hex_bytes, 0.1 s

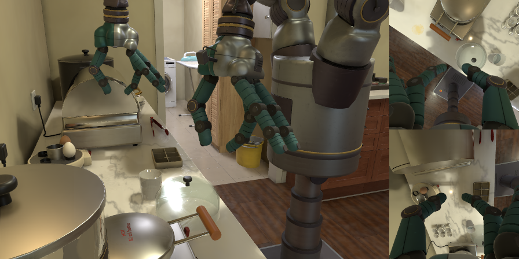R -283 214 1201, -8 99 13, 99 6 13, 45, tips 0 -38 232, 37 164 207, 0 35 235, -37 161 210. L 59 252 735, -13 98 -17, -78 0 62, 45, tips 0 38 232, 37 -164 207, 0 -35 234, -37 -164 207. Camera 1400, 0 30 95, 100 0 0

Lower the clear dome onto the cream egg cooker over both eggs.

8538A48057ED7D9804C738008008008008008008008008008008008007DF8968588048287B4C6C800800800800800800800800800800800800
